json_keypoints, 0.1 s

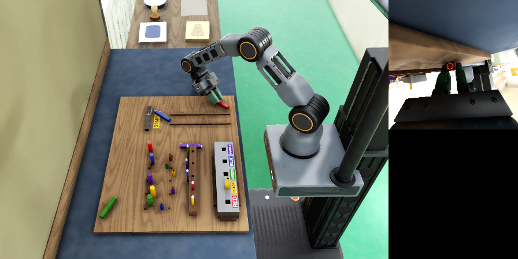R 375 -225 36, -56 47 -68, -65 -76 0, 14. Base. Camera 469 936 1088, 0 -68 -73, -100 1 -1
{"arm": {"points": [441.8, -281.4, 117.3, 385.6, -211.6, 35.6, 363.4, -237.8, 35.7]}, "base": [0.0, 0.0, 0.000]}

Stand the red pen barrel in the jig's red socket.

{"arm": {"points": [441.6, -277.0, 145.4, 384.1, -210.0, 62.6, 364.9, -233.1, 62.7]}}
